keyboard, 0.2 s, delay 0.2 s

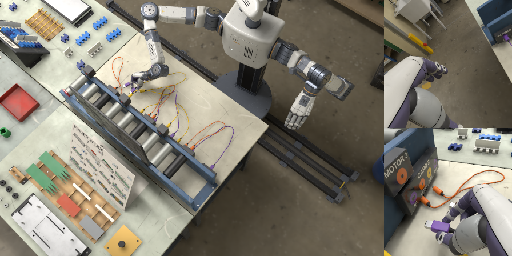R -387 1817 989, -41 80 -45, -74 0 67, 5, tips 16 32 124, 16 58 126, 7 45 62, -10 43 56, -22 41 51. L 392 1463 657, 0 100 0, 52 0 85, 96, tips 15 12 123, 21 -106 124, 4 -106 125, -13 -107 122, -28 -104 102. Base. Camera 1880, -3 93 38, 100 3 0

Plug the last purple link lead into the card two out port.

R> d12 f2 s31 x5 index 0 -1 -1
